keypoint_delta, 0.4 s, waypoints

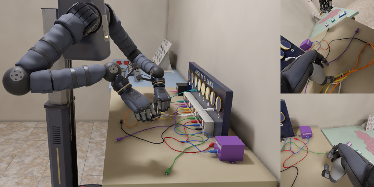R 34 405 977, 24 94 24, 72 0 -70, 10, tips 17 29 107, 18 65 107, 7 43 74, -10 40 66, -21 39 59. L 99 508 1300, -5 99 -13, -26 11 96, 26, tips 15 -14 126, 15 -67 125, 6 -44 75, -10 -40 66, -21 -39 60. Base. Camera 558, 1 30 96, 100 -2 0

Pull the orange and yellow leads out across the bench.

R500500500503500497497500503t499500500i500500500m500500500r500500500l500500499 L502499502502499488496501509t501488499i499500500m500500500r500500499l501500500 B500500500
